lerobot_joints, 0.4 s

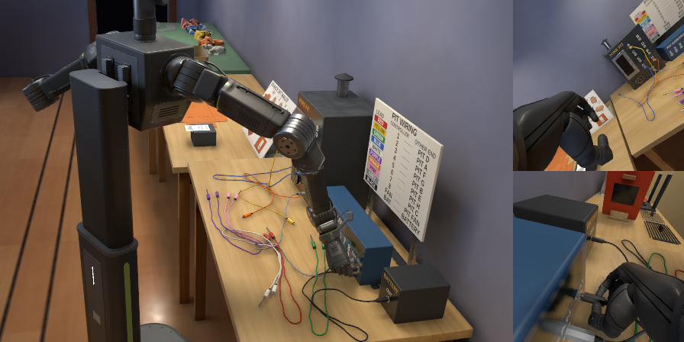R joints 57 61 -128 67 43 -43 -163, 359 -598 36, 48 -16 -86, -60 -77 -19, 2, tips 13 28 91, 16 46 92, 5 38 53, -8 36 47, -19 35 43. L joints -50 34 59 132 95 -60 -39, 300 400 345, 31 -14 -94, -85 40 -34, 13, tips 14 -21 90, 14 -57 92, 5 -36 62, -8 -34 55, -18 -33 50. Torso joints 934. Base. Camera -830 -1379 994, 64 65 -42, 73 -68 5
{"right_j1.pos": 57.4, "right_j2.pos": 60.6, "right_j3.pos": -128.1, "right_j4.pos": 67.4, "right_j5.pos": 43.0, "right_j6.pos": -42.7, "right_j7.pos": -162.5, "right_grip.pos": 2, "right_thumb_x.pos": 12.5, "right_thumb_y.pos": 27.5, "right_thumb_z.pos": 90.6, "right_index_x.pos": 15.5, "right_index_y.pos": 46.5, "right_index_z.pos": 91.6, "right_middle_x.pos": 5.5, "right_middle_y.pos": 37.7, "right_middle_z.pos": 53.3, "right_ring_x.pos": -8.5, "right_ring_y.pos": 35.8, "right_ring_z.pos": 46.9, "right_little_x.pos": -18.6, "right_little_y.pos": 35.2, "right_little_z.pos": 43.0, "left_j1.pos": -50.3, "left_j2.pos": 33.7, "left_j3.pos": 59.2, "left_j4.pos": 131.9, "left_j5.pos": 94.9, "left_j6.pos": -60.0, "left_j7.pos": -39.0, "left_grip.pos": 16, "left_thumb_x.pos": 14.1, "left_thumb_y.pos": -21.3, "left_thumb_z.pos": 90.3, "left_index_x.pos": 14.1, "left_index_y.pos": -57.4, "left_index_z.pos": 91.8, "left_middle_x.pos": 5.2, "left_middle_y.pos": -36.3, "left_middle_z.pos": 62.4, "left_ring_x.pos": -8.2, "left_ring_y.pos": -34.0, "left_ring_z.pos": 55.4, "left_little_x.pos": -17.7, "left_little_y.pos": -32.8, "left_little_z.pos": 49.8, "t1.pos": 933.7, "forward.pos": 0.0, "left.pos": 0.0, "turn_left.pos": 0.0}

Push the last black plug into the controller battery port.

{"right_j1.pos": 56.4, "right_j2.pos": 65.3, "right_j3.pos": -126.3, "right_j4.pos": 65.6, "right_j5.pos": 49.9, "right_j6.pos": -24.4, "right_j7.pos": -168.0, "right_grip.pos": 0, "right_thumb_x.pos": 17.5, "right_thumb_y.pos": 45.3, "right_thumb_z.pos": 80.5, "right_index_x.pos": 18.5, "right_index_y.pos": 30.6, "right_index_z.pos": 80.7, "right_middle_x.pos": 5.5, "right_middle_y.pos": 37.7, "right_middle_z.pos": 52.7, "right_ring_x.pos": -8.6, "right_ring_y.pos": 35.9, "right_ring_z.pos": 46.8, "right_little_x.pos": -18.2, "right_little_y.pos": 35.3, "right_little_z.pos": 42.9, "left_j1.pos": -50.2, "left_j2.pos": 33.8, "left_j3.pos": 59.1, "left_j4.pos": 131.8, "left_j5.pos": 94.8, "left_j6.pos": -59.9, "left_j7.pos": -38.9, "left_grip.pos": 16, "left_thumb_x.pos": 14.2, "left_thumb_y.pos": -21.6, "left_thumb_z.pos": 90.3, "left_index_x.pos": 13.8, "left_index_y.pos": -57.3, "left_index_z.pos": 91.7, "left_middle_x.pos": 5.2, "left_middle_y.pos": -36.2, "left_middle_z.pos": 62.0, "left_ring_x.pos": -8.2, "left_ring_y.pos": -34.1, "left_ring_z.pos": 55.4, "left_little_x.pos": -17.5, "left_little_y.pos": -32.7, "left_little_z.pos": 49.8, "t1.pos": 933.7, "forward.pos": -0.1, "left.pos": -0.2, "turn_left.pos": 0.0}
